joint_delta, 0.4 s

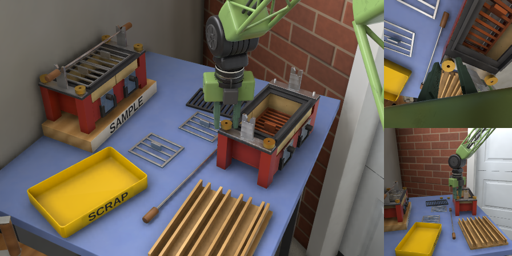R joints -1 38 99 0 43 -162, 867 20 127, 0 0 -100, -29 -96 0, 33. Torso joints 560. Base. Camera 65 416 797, 74 -29 -60, -35 -94 1

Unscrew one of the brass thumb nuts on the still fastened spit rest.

R501500500501500869500 B500500500
